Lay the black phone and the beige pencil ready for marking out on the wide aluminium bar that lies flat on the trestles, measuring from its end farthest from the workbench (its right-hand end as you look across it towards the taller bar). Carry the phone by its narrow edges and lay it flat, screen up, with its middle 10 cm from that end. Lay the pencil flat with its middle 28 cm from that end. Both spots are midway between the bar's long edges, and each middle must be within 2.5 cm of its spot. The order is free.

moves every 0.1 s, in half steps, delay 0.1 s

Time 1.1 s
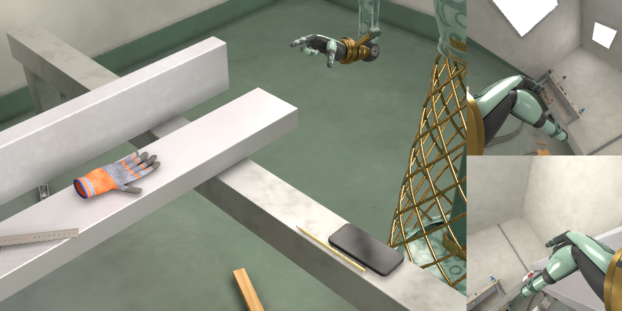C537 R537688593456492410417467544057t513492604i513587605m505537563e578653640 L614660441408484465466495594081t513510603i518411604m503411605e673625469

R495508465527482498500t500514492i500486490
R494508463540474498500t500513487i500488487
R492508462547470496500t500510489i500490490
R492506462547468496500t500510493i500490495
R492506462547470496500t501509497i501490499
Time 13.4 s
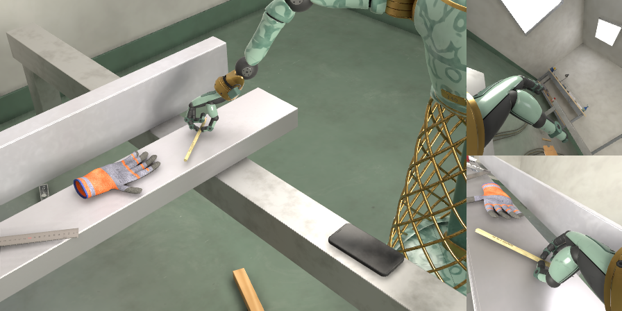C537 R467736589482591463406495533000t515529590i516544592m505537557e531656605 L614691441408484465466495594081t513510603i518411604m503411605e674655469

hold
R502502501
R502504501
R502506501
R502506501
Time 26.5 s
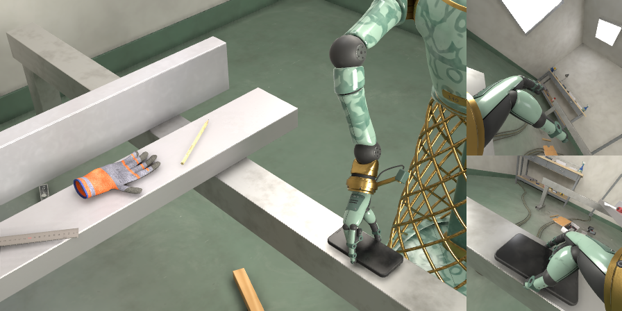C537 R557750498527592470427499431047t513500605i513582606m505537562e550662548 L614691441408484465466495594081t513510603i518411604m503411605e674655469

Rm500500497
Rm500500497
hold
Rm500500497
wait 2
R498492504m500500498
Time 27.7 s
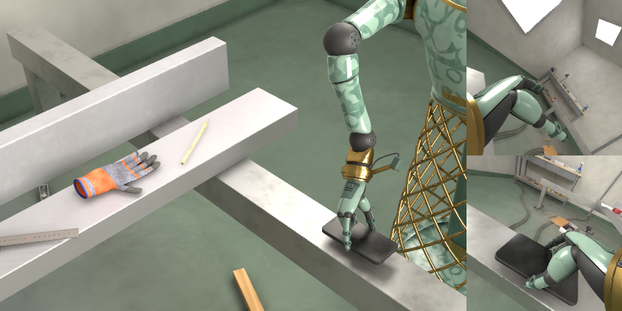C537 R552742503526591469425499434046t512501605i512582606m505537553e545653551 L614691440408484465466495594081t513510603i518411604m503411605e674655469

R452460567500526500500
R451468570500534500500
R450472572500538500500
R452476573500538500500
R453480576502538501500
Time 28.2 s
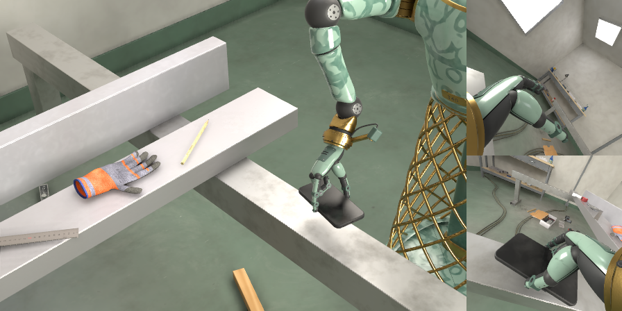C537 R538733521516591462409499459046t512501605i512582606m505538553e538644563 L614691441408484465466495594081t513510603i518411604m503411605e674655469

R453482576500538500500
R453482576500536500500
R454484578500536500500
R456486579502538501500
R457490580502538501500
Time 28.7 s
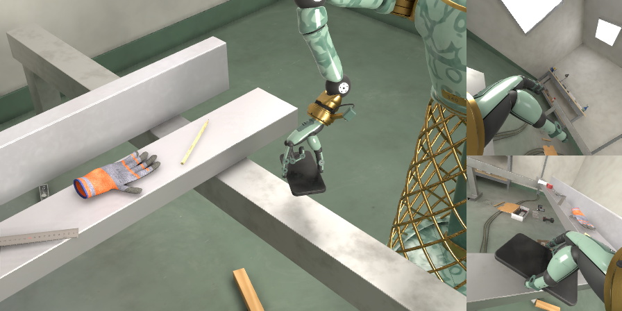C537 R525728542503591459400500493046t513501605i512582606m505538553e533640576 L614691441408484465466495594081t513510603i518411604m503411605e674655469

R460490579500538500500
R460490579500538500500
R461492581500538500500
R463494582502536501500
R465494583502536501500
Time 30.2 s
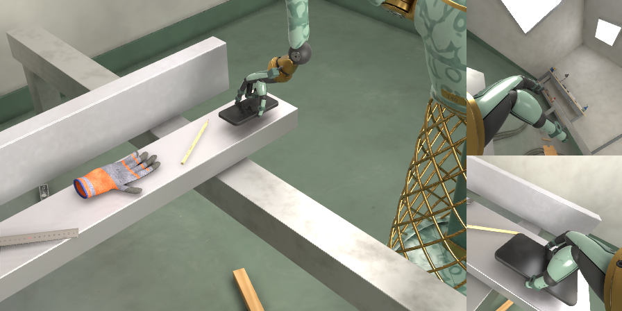C537 R498730607469591473434500575046t513501605i512582606m505538553e535639610 L614691441408484465466495594081t513510603i518411604m503411605e674655469

R501522522
R501512509
hold
R503498499
hold
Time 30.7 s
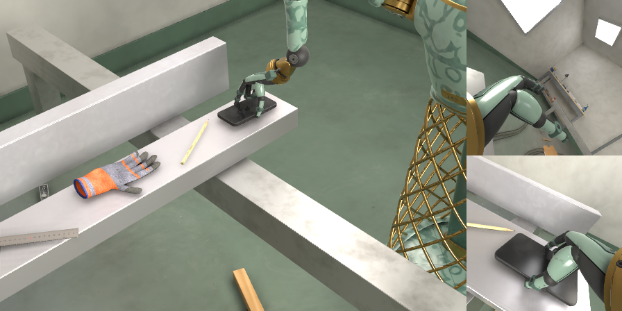C537 R498733610469591473434500575046t513501605i512582606m505538553e535642612 L614691441408484465466495594081t513510603i518411604m503411605e674655469

hold
R506500502
R507504503
R507506503
R507506503
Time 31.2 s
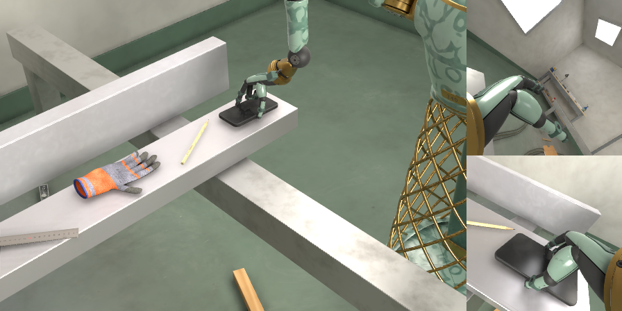C537 R499734610469591473434500575046t513501605i512582606m505538553e535643612 L614691441408484465466495594081t513510603i518411604m503411605e674655469

R506506502
R504506502
R502498501t500523499
hold
hold
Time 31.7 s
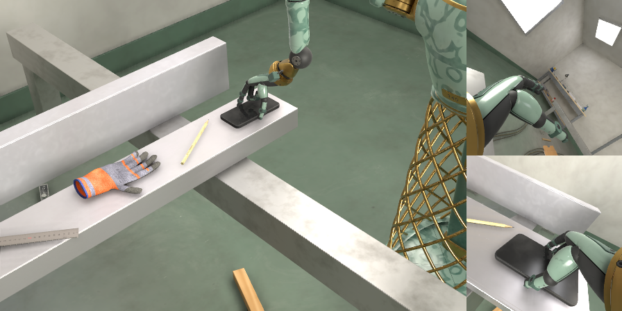C537 R500735610469591473434500575046t513501605i512582606m505538553e535644613 L614691441408484465466495594081t513510603i518411604m503411605e673655469

R502498501
hold
hold
Rt500514500i501487502
R502498501t500502500i500498500
R502496501t500499500i500501500
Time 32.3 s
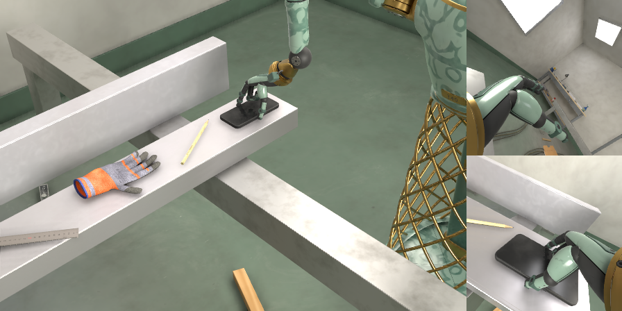C537 R500735610469591473434500575047t512500604i512583605m505538553e535643613 L614691441408484465466495594081t513510603i518411604m503411605e674655469

Rt500498500i500502500
R502494501t500497500i500503499
R502494501t500493500i500504499m500500501
R502484501t500491499m500499505
R502468501m500500505
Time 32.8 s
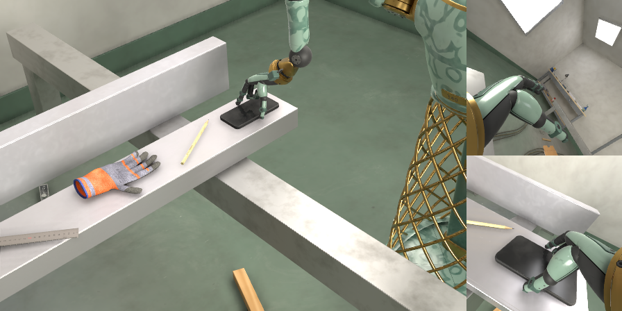C537 R500733610469591473434499576057t512492604i512587605m505537554e535641612 L614691441408484465466495594081t513510603i518411604m503411605e673655469

R505448504m500500505
R506430511i501501500m500500505
R508422517
R509424519m500500503
R509438519
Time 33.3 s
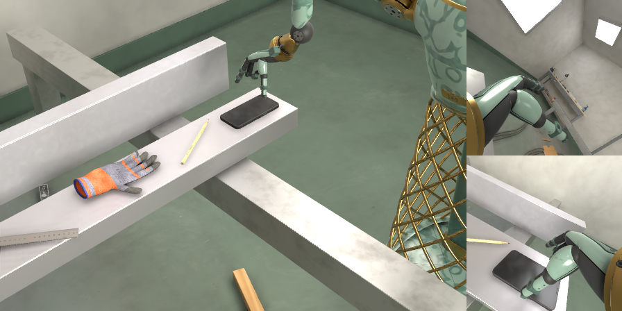C537 R501715613469591473434500575061t512489603i513589604m505537561e541624609 L614691441408484465466495594081t513510603i518411604m503411605e673655469

R508458517
R504480510
R500494504
hold
hold
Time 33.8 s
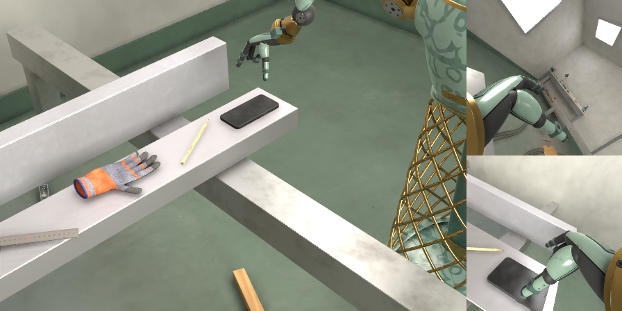C537 R502709615469591473434500575061t512489603i513589604m505537562e545618609 L614691441408484465466495594081t513510603i518411604m503411605e673655469

hold
hold
R503500499
hold
R503500499
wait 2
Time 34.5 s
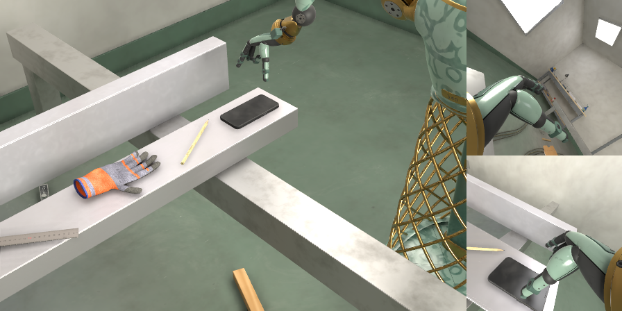C537 R502709615469591473434499575061t512489603i513589604m505537562e545618608 L614691441408484465466495594081t513510603i518411604m503411605e673655469

hold
hold
hold
hold
hold
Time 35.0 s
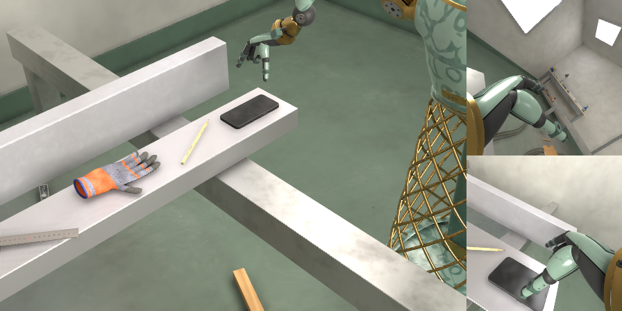C537 R502709615469591473434499575061t512489603i513589604m505537562e545618608 L614691441408484465466495594081t513510603i518411604m503411605e673655469

hold
hold
hold
hold
hold
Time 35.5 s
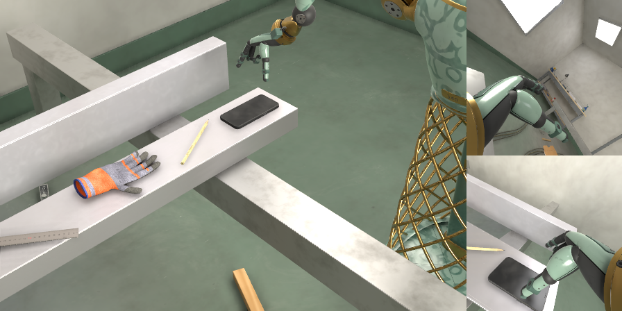C537 R502709615469591473434499575061t512489603i513589604m505537562e545618608 L614691441408484465466495594081t513510603i518411604m503411605e673655469

done
